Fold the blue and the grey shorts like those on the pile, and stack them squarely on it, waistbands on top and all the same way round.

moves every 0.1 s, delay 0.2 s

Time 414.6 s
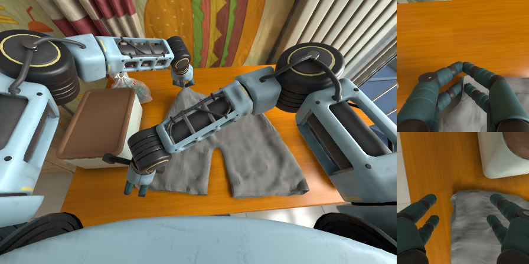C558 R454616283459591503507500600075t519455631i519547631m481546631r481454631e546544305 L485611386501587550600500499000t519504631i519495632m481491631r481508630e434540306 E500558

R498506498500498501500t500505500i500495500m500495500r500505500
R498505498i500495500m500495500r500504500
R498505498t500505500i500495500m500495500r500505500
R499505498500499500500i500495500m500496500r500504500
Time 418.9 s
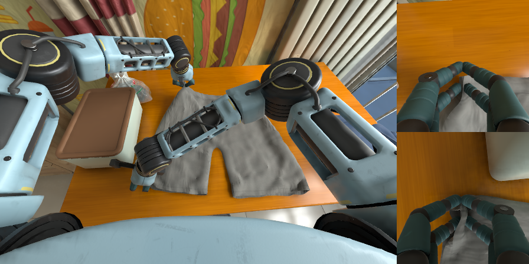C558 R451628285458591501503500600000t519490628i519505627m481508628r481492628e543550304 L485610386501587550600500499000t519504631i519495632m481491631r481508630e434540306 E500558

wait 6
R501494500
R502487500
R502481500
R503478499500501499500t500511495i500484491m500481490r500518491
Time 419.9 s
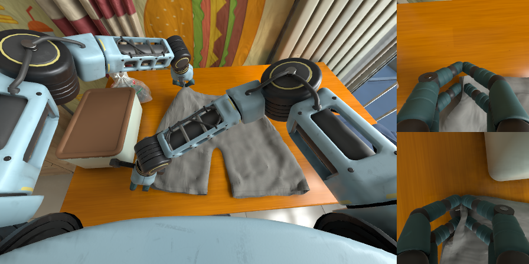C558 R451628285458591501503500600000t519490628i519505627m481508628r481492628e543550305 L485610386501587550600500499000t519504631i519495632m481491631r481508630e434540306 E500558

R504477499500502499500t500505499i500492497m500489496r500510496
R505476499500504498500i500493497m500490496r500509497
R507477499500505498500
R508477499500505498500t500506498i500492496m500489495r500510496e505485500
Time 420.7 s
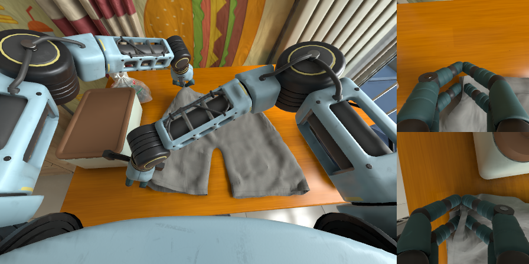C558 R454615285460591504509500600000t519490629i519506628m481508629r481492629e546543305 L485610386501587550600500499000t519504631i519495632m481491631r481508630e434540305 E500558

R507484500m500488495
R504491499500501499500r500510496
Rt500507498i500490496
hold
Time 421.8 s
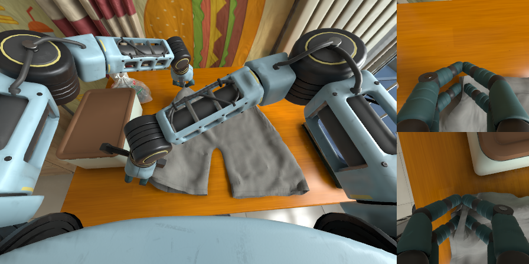C558 R457608285461592505513500599000t519491630i519507629m481508630r481492629e549539305 L485611386501587550600500499000t519504631i519495632m481491631r481508630e434540306 E500558

R519469500499508498500
R521470500499509497500t500509496i500487494m500485493r500513494
R523471500499509497500t500511495i500483492m500481491r500517492e518480496
R525473501499510496500t500513493i500480489m500478488r500520489e519482496
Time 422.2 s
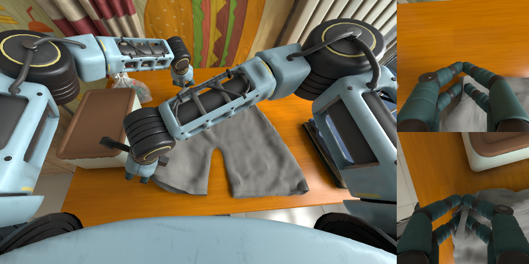C558 R461601286463593507520500598000t519491630i519507629m481508630r481492629e552535304 L485611386501587550600500499000t519504631i519495632m481491631r481508630e434540306 E500558

R526474500498510496500t500516492i500477487m500475486r500523487e521484496
R528477500498510495500t500518491i500475485m500472483r500526484e521486496
R529478501498510495500t500520489i500472482m500470480r500529481
R531481501498510495500
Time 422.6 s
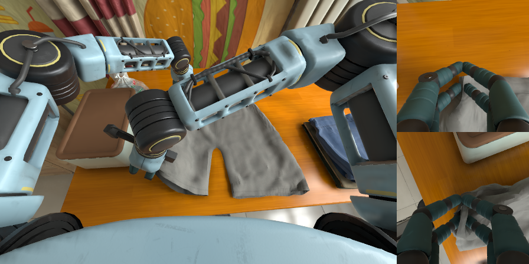C558 R468593286467594510530501595000t519491630i519506629m481508630r481492630e558530303 L485611386501587550600500499000t519504631i519495632m481491631r481508630e434540306 E500558

R531483500498510496500
R524488500
R514493499499504498500
hold
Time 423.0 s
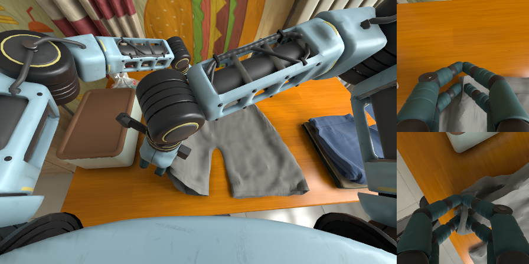C558 R477586287473596511540501592000t519491630i519506629m481508630r481493630e565526302 L485611386501587550600500499000t519504631i519495632m481491631r481508630e434540306 E500558

hold
R500500499500501499500
hold
hold
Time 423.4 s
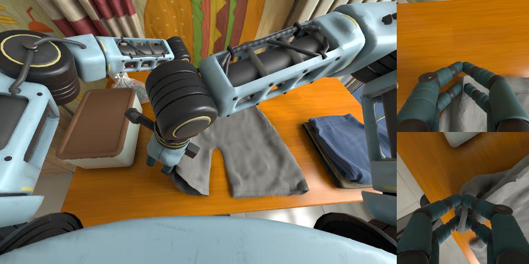C558 R481585287474596511543501590000t519491630i519506629m481508630r481493630e568525301 L485611386501587550600500499000t519504631i519495632m481491631r481508630e434540306 E500558

hold
hold
hold
B500493500
B499482500
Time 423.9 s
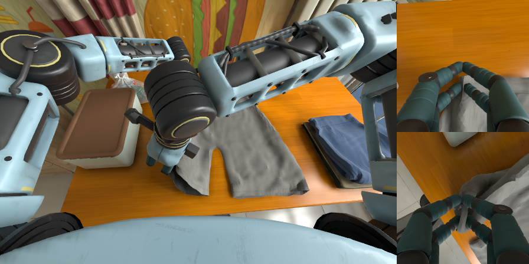C558 R481585287475596511544501590000t519491630i519506629m481508630r481493630e568525301 L485611386501587550600500499000t519504631i519495632m481491631r481508630e434540306 E500558

B499468500
B498457500
B498446500
Rt500515493i500479488m500476487r500522488 B498439501
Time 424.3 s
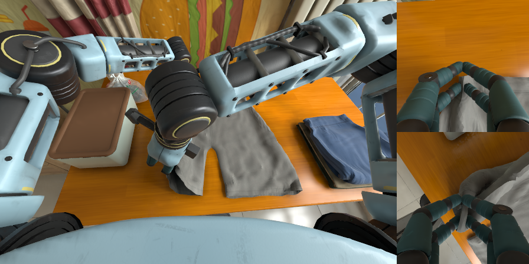C558 R482585287475596511544501590000t519491630i519506629m481508630r481493630e567525301 L486611386501587550600500499000t519504631i519495632m481491631r481508630e433540306 E500558

Rt500509496i500488494m500485493r500513494 B498434501
Rt500508496m500486493r500512494 B497433500
Rr500513494 B497434500
B498438500
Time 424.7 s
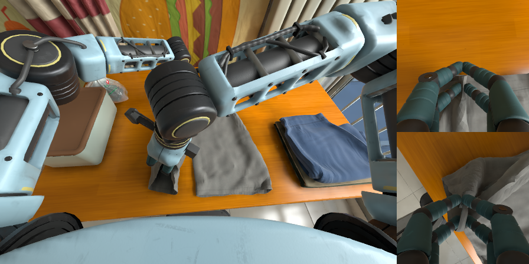C558 R481585287475596511544501590000t519490630i519506629m481508630r481492630e564525301 L485611386501587550600500499000t519504631i519495632m481491631r481508630e431540306 E500558

B498444500
B498453500
B498464500
B499477501
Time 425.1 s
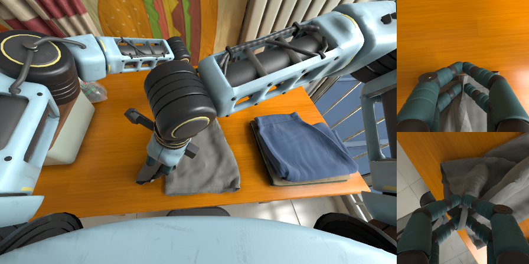C558 R481585287475596511544501590000t519490630i519506629m481508630r481492630e564525301 L484611386500587550600500499000t519504631i519495632m481491631r481508630e430540306 E500558

B500490500
Rt500511495i500485492m500483491r500516492
Rt500513494i500482490m500479489r500519490
Rt500515493i500479488m500476486r500522487
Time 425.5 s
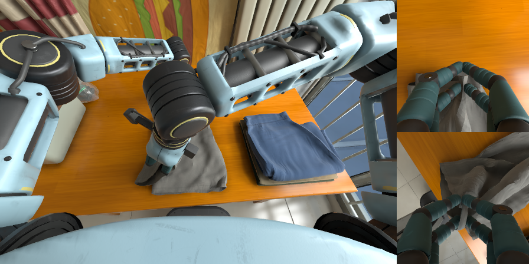C558 R480585287475596511544501590000t519490630i519506629m481508630r481492630e566525302 L484611386500587550600500499000t519504631i519495632m481491631r481508630e432540306 E500558

Rt500517491i500476485m500474483r500525484
Rt500519490i500474483m500471481r500528482
Rt500520489i500472482m500470480r500529481
hold
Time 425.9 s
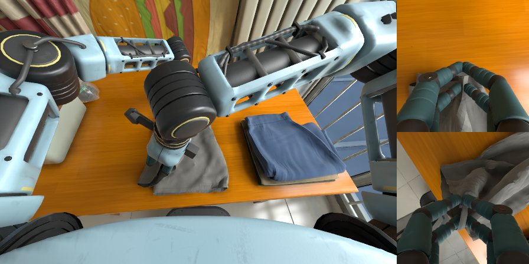C558 R481585287475596511544501590000t519490630i519506629m481508630r481492630e567525301 L485611386501587550600500499000t519504631i519495632m481491631r481508630e434540306 E500558

hold
hold
hold
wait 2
R512504500499507499500 L503501499500500502500
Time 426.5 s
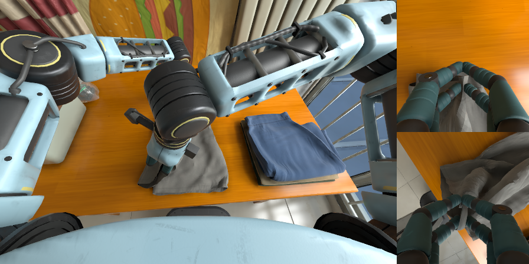C558 R481585287475596511544501590000t519490630i519505629m481508630r481492630e567525301 L485611386501587550600500499000t519504631i519495632m481491631r481508630e434540306 E500558

R525510501499513499500 L506502500500500504500
R535515501498519498500 L508504501500500506500
R539518501498521498500 L509505501500500507500
R538521501498522498500 L509506501500501507500
R536523501498522497500 L508507501500501507500
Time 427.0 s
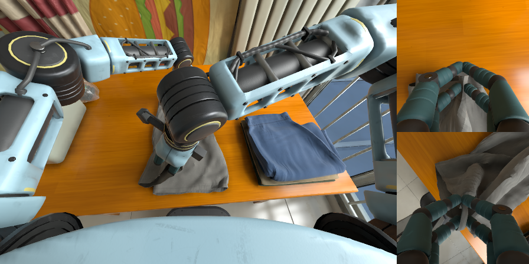C558 R486587287477596513553501585000t519490630i519505629m481508630r481492630e572525301 L486612387498587550600503499000t519504631i519495632m481491631r481508630e437541306 E500558

R533525501498522497500 L507507501501500507500
R531527501498522497500 L507508501501500507500
R529529501498520498500 L507508501501500506500
R526531500498518498500e515518500 L507509500500500505500
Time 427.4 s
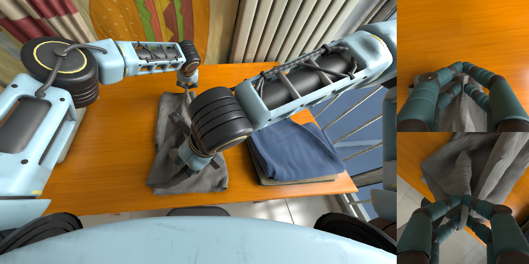C558 R498594288482597515571502570000t519490630i519505629m481508630r481492630e580527299 L488614387492586550599511498000t519504631i519495632m481491631r481508630e443543306 E500558

R521529499499513498500e517556505 L506509500500500504500
R517525499499511498500e517577505 L504508500500500504500
R514522500499509498500e517582501 L502507500
R513522501500510499500e515572494 L503506500500500503500
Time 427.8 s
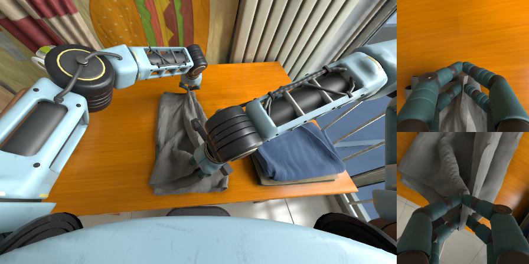C558 R506604289487598516584502555000t519490630i519505629m481508630r481493630e585533299 L490617388487586550599516498000t519504631i519495632m481491631r481508630e448546306 E500558

R514527500500511499500e513569486 L503508500500500503500
R515533499500512498500e513569480 L503509500500500504500
R515538499499513498500e513564475 L504512500501500504500
R514538500499512498500e511554474 L504512500501500504500
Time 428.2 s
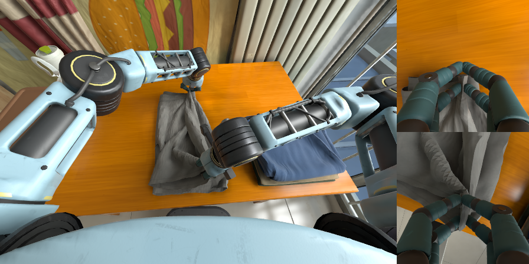C558 R511611289490598516589501546000t519490630i519505629m481508630r481493630e590557298 L491619388484585550598520498000t519504631i519495632m481491631r481508630e452548306 E500558

R509528499500509499500e508535481
Re504519489
hold
Rt500515493i500480489m500477487r500521488
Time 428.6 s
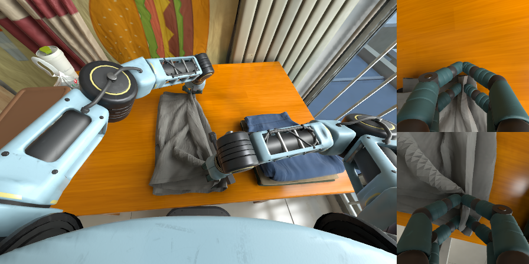C558 R515622289494599516594501534000t519490630i519505629m481508630r481493629e593575291 L492623389480584550597524498000t519504631i519495632m481491631r481508630e456552305 E500558

Rt500509497i500489495m500486493r500512494
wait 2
Ri500488494m500485493r500513494
R499499500 L498500498
R498499500
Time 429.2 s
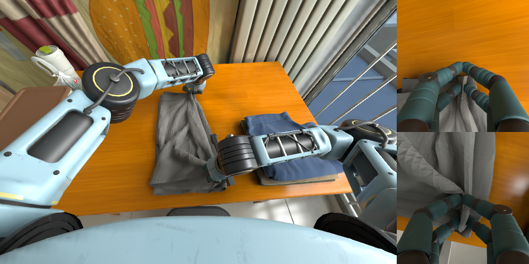C558 R516624289494598517595500532000t519490630i519506630m481508630r481492630e594577290 L492623389480584550597524499000t519504631i519495632m481491631r481508630e457553305 E500558

hold
hold
hold
hold
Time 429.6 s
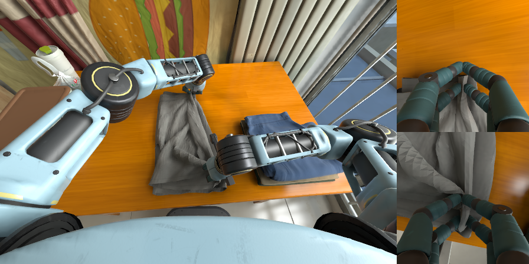C558 R515623289494598516595500532000t519490630i519506630m481508630r481492630e593577290 L492623388480584550597524499000t519504631i519495632m481491631r481508630e456553305 E500558

R499500499500499499500t500508496i500489495m500487494r500511495 L499499499500500499500t500480488i500532478m500530481r500473484
Rt500503498i500497498m500495497r500504498 L499499499500500498500t500491494i500517489m500517491r500485493
R499499499499498499500t500498500i500505501m500503500r500496501 L498499499500500497500t500505499i500498497m500501499r500501500
R499499500499498499500t500494501i500510502m500508501r500491502 L498499499500500497500t500507500i500493499m500497500r500503501
R498499500499498499500t499493501i500511502m500509501r500490502 L498498499500500497500t500509501i500490500m500493500r500508502
R498499499499498499500t500493501i500509501m500508501r500492501 L499498499500501497500m500493499r500507501
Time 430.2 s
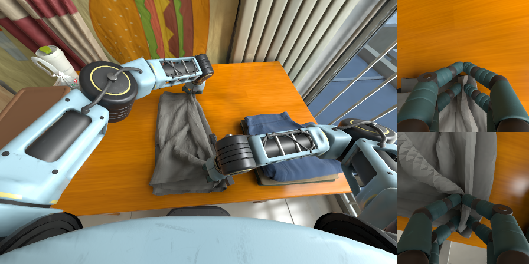C558 R515623289495599516594499533001t519490630i519507629m481509630r481492630e593577291 L492623388481584550597523499000t519506631i519495631m481491631r481509630e456552305 E500558

R498499499499498499500t500496500m500505500r500495500 L499499499500500497500t500507500i500492500m500492500r500509501
R498499499499498499500t500495500i500505500m500505500r500495500 L499499499500500497500m500495500r500505500
R498500499499498499500i500504500 L499499498500500497500t500505500i500494500m500496501r500504500
R498500499499498498500t500495500i500505500m500505500r500495500 L499499498500500497500t500505500i500494500m500496500r500504500
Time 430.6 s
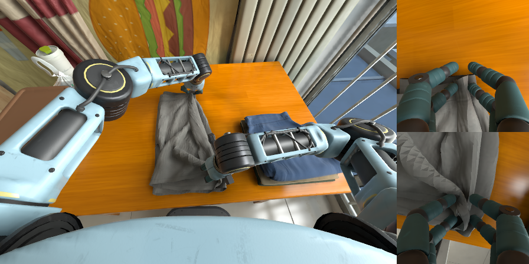C558 R515623289495599515593499535019t519482631i519518631m481518631r481482631e592577291 L492623389484585550598520498014t519516632i519485631m481483631r481517631e454552305 E500558

R498500499499498498500i500504500m500504500r500496500 L499499498500500497500t500505500i500495500m500496500
R498499499499497498500t500495500i500505500m500505500r500495500 L499499499500500497500t500504500i500495500m500496500r500504500
R497500499498496498500i500504500m500504500r500496500 L499500499500500497500i500497500
R497500499498495498500t500495500i500505500m500505500r500495500 Lt500503500i500497500m500497500r500503500
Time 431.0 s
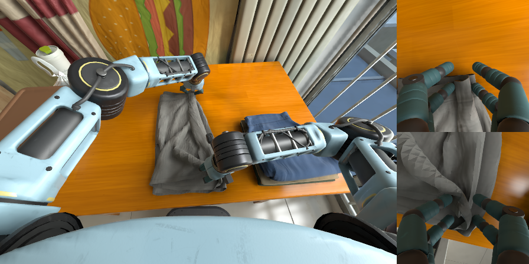C558 R514623289497599514593498538030t519477631i519523631m481523631r481477631e591577292 L492623388486585550599517498027t519522631i519478631m481478631r481522632e452551306 E500558

R496501500497495497500i500504500m500504500r500496500 L500500499500500498500
R495501500497494497500t500495500i500505500m500505500r500495500 L500501498500500498500t500503500i500497500m500497500r500503500
R495502500497494497500i500505500m500504500r500495500 L500501498500500497500
R495502500498494497500t500495500i500505500m500505500r500495500 L500501498t500502500i500497500m500497500r500503500
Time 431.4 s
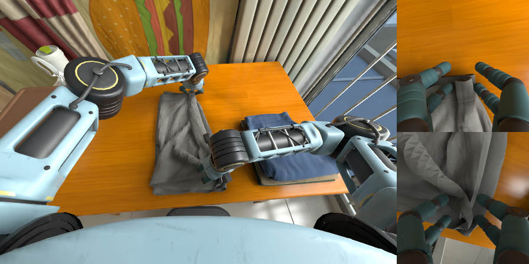C558 R514623289498599511591497542040t519472631i519528631m481528631r481472631e589577293 L492623389489586550599514498035t519525631i519475631m481475631r481525632e451551306 E500558

R495502500498494496500t500496500i500505500m500505500r500495500 L501501499500500497500
R495502500497494496500t500495500i500505500m500506500r500495500 Lt500503500i500497500m500497500r500503500
R496502500497494496500t500496500i500505500r500495500 L502501498500500498500i500498500
R497502499497494497500t500499500i500501500m500501500r500499500 L502501498500500498500
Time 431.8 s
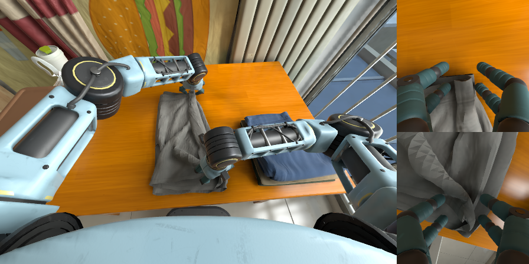C558 R512624289501600508588495548050t519466631i519533631m481533631r481467631e587577294 L492624388491586550599512498040t519528631i519472631m481472631r481528632e450551306 E500558

R500502498498494497500 L504500498
R504502498498495498500 L506500498t500499500r500500499
R510502496498496498500t500507500i500490499m500490499r500510499 L510500498
R515501494498496498500t500505500i500495500m500495500r500505500 L513500498i500501500m500501500r500499500
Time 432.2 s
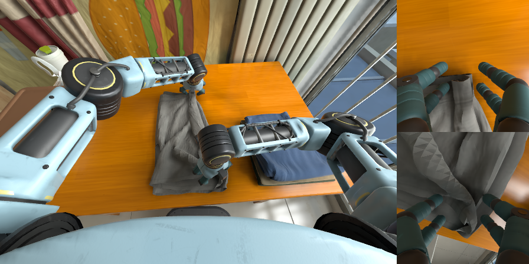C558 R511625289505600505584493554056t519464631i519536631m481536631r481464631e584577296 L493624388493586550600510498044t519530631i519470631m481471631r481530632e449551306 E500558

R521501492498497498500t500501500i500498500m500498500r500502500 L517499499
R525501491498496498500t500508499i500489498m500489498r500511498 L519500498r500499500
R527502491498496498500t500504500i500497500m500497500r500503500 L520500498
R527501491498496497500t500509498i500487497m500487497r500513497 L520499498t500499500i500501500
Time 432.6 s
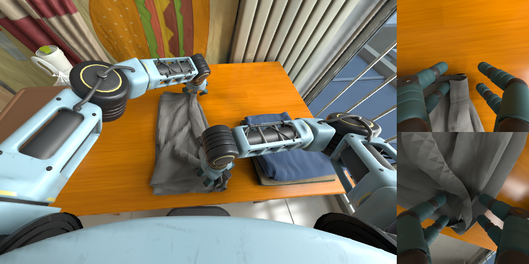C558 R515625288507600503582493557046t519468631i519531631m481531631r481469631e587576294 L497624388493586550600509498042t519529631i519471631m481471631r481529631e453553305 E500558

R524501492498497497500t500517495i500475492m500475492r500525492 L518499498
R521499494498497497500t500521493i500470488m500470488r500531488 L514498497
R517495499t500514496i500481493m500481493r500519493 L510494496
R514490504499498498500t500505500i500494499m500494499r500506499e513487496 L506489495
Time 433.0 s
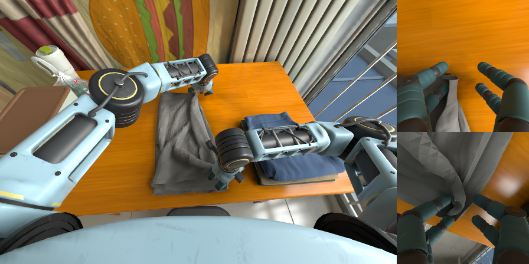C558 R524626285509600502579492561022t519479629i519517629m481517629r481483629e594575291 L503625388493587550600509498041t519529631i519471631m481471631r481528631e460556304 E500558

R509482510t500499501i500502502m500501501r500499501 L503482495
R505477513500498500500t500492503i500512505m500510504r500490504 L501477496
R500476515501496501500t500484504i500522506m500520505r500480505 L499477497500500499500
R497478515501492503500t500489503i500517504m500516504r500484504 L496480498500500498500
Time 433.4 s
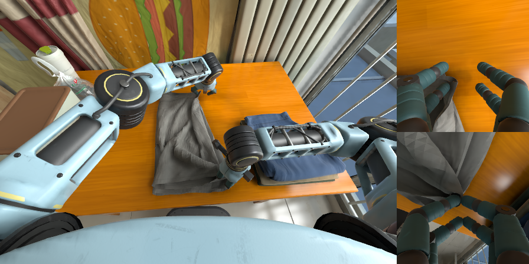C558 R529624286510599500577492563000t519489627i519505626m481506626r481494626e599572289 L506622387493586550600509498041t519528631i519472631m481471631r481528631e461555303 E500558

R494482516502488505500t500488501i500516502m500516502r500483502 L492483498500499498500
R491484516502485507500t500495500i500507501m500508501r500492501 L488486499500499497500
R488485519503483508500t500492500i500509500m500509500r500491500 L483487499500499497500
R486485520502483508500m500506500r500494500 L478488499500499497500
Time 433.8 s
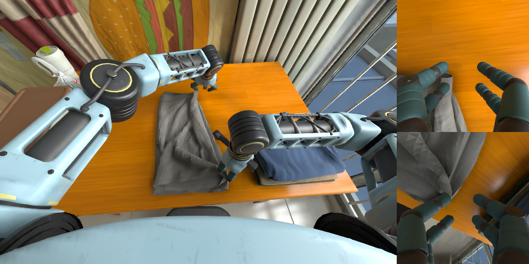C558 R529617291508600502573493568034t519474631i519524631m481524630r481476631e600568289 L505616387494586550600508498041t519528631i519472631m481471631r481528631e458550304 E500558

R484485523502483507500t500494500i500507500m500507500r500493500 L474489499500499497500e473484504
R482485524502484507500t500495500i500506500m500506500r500494500 L471490499e471485502
R481485524503485507500t500496500i500505500m500505500r500495500 L470490499500498498500
R481486524503485507500t500496500i500505500m500505500r500495500 L469490499500498498500
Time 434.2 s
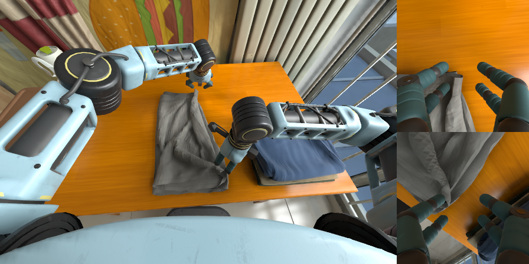C558 R525613297499600504560497580050t519466631i519533631m481532631r481467631e601566290 L500613387496586550600505500041t519528631i519472631m481471631r481528631e450546306 E500558

R481486524502486507500 L469490499
R481486524502487506500t500496500i500504500m500504500r500496500 L469490499500499498500
R480486525502487506500i500503500 L469490499500499498500
R481486525502488506500t500496500i500504500m500504500r500496500 L469491499
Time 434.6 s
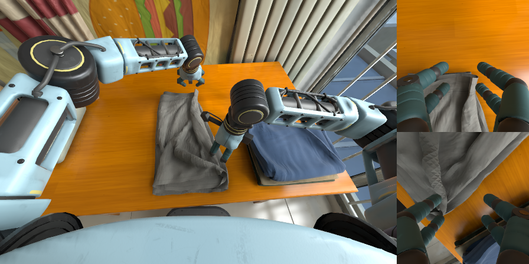C558 R519608305491599506547499588060t519462631i519538631m481538631r481462631e599564292 L491610387497586550600503501041t519528631i519472631m481471631r481528631e440542306 E500558

R480486524502488506500 L469491499500499498500
R482487523502489505500 L471491500
R486490516502492504500 L479494499
R492494509 L488496499
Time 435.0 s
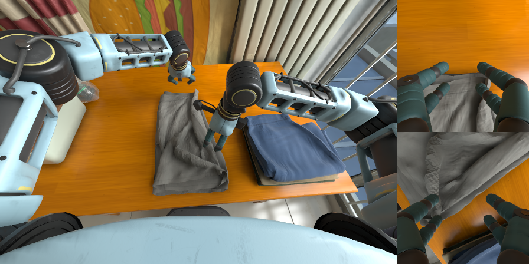C558 R513604313484599505534500594068t519457631i519542631m481542631r481458631e595563294 L481607387498586550600501502041t519528631i519472631m481471631r481528631e431540305 E500558

hold
hold
hold
hold
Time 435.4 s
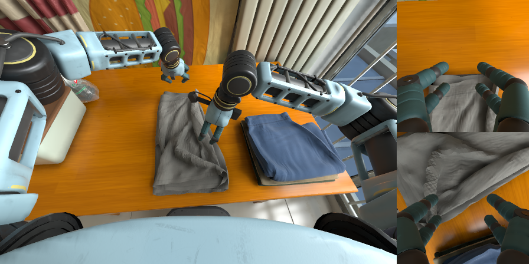C558 R509602317480598505528500596069t519457631i519542631m481542631r481457631e593563296 L476605387499586550600500502040t519528631i519472631m481471631r481528631e427539304 E500558

hold
R500500499
R501500499
hold
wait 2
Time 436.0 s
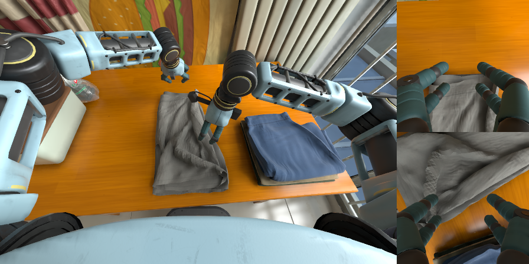C558 R509602318480598506528500596069t519457631i519542631m481542631r481457631e593563296 L476605387499586550600500502041t519528631i519472631m481471631r481528631e427539304 E500558

R490502505500497501500t500497500i500503500m500503500r500497500 L491499497e496497499
R480503511500494502500t500495500i500506500m500506500r500494500 L482499496
R472505516501492502500t500495500e477500512 L475499494
R468505518501491503500t500495500i500505500m500505500r500495500 L472500494t500501500i500499500r500501500
R468506518501490503500t500496500i500505500m500505500r500495500 L473500493499501500500
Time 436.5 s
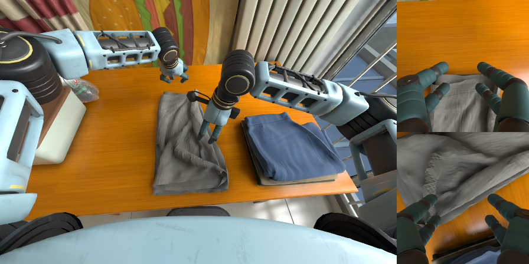C558 R507602319479598505525500597074t519454631i519545631m481545631r481455631e591563297 L474605387498586550600500502040t519528631i519472631m481471631r481528631e425538304 E500558

R469506517501490504500t500495500i500506500m500506500r500495500 L474500493m500499500
R472507516501490504500t500495500i500506500m500506500r500495500 L476499494
R473507514501491504500t500495500i500506500m500506500r500495500 L478499495500501500500i500499500
R475508513501491504500t500496500i500505500m500505500r500495500 L482499495
